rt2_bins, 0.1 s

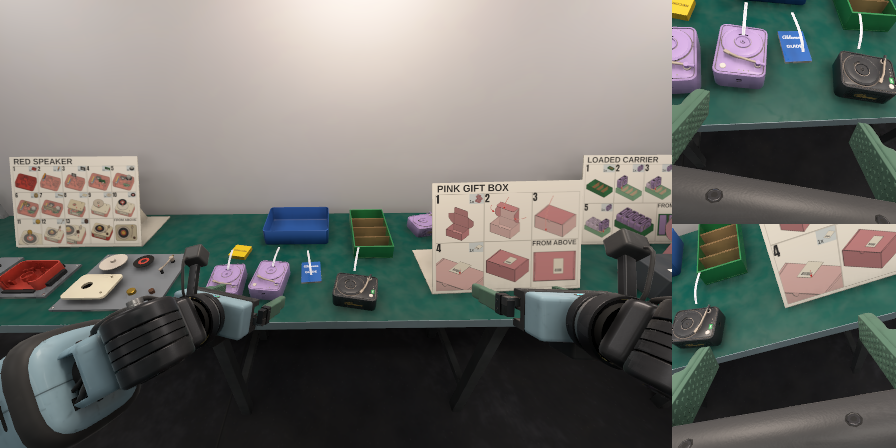R 514 -225 261, 82 8 -56, 9 -100 -1, 110. L 515 213 188, 81 -9 -58, -11 -99 -1, 110. Base. Camera 203 12 569, 83 11 -55, 13 -99 0

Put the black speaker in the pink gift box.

0 128 128 128 128 128 128 0 128 128 128 128 128 128 0 129 125 129
